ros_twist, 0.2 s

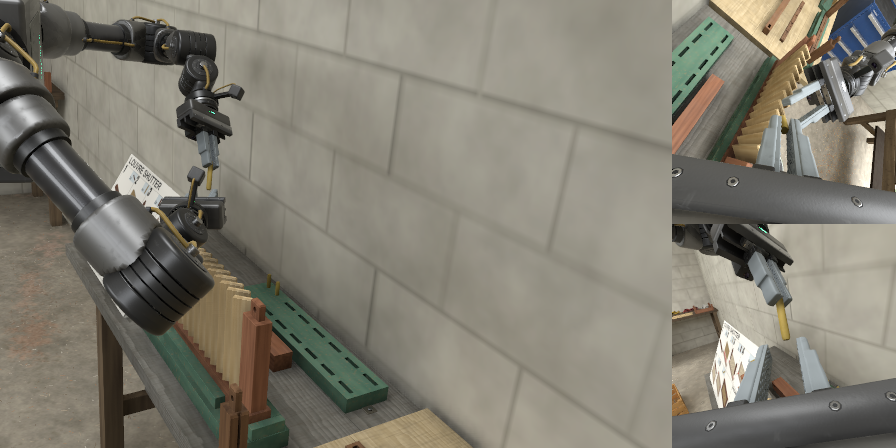R 417 -11 359, 34 94 1, 93 -34 9, 28. L 438 51 408, 2 -74 -67, -81 -41 42, 8. Base. Camera 214 -1238 790, 34 87 -35, 94 -33 10

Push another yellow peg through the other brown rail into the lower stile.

right_twist: {linear: {x: 0.001, y: -0.001, z: 0.008}, angular: {x: 0.00, y: 0.00, z: 0.00}}
right_gripper: {position: 0.028}
left_twist: {linear: {x: 0.000, y: 0.000, z: 0.000}, angular: {x: 0.00, y: 0.00, z: 0.00}}
left_gripper: {position: 0.000}
cmd_vel: {linear: {x: 0.000, y: 0.000}, angular: {z: 0.00}}
